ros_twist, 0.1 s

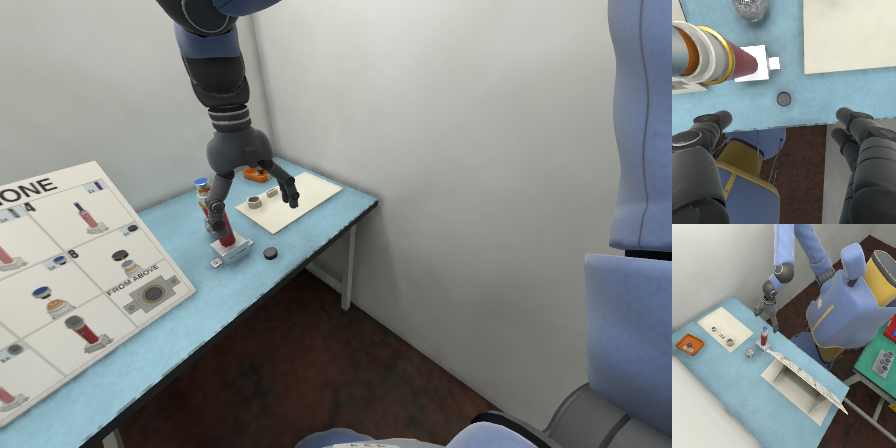R 549 77 901, 0 -1 -100, 52 -85 1, 137, tips 0 -81 177, 15 79 178, -15 79 178. Base. Camera 138 -18 1195, 75 -14 -65, -18 -98 0

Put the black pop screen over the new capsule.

twist: {linear: {x: -0.010, y: -0.003, z: -0.134}, angular: {x: 0.00, y: 0.00, z: 0.00}}
gripper: {position: 0.122}
thumb: {thumb_x: 0.000, thumb_y: 0.011, thumb_z: 0.007}
index: {index_x: 0.000, index_y: -0.043, index_z: 0.008}
middle: {middle_x: 0.000, middle_y: -0.047, middle_z: 0.003}
cmd_vel: {linear: {x: 0.000, y: 0.000}, angular: {z: 0.00}}
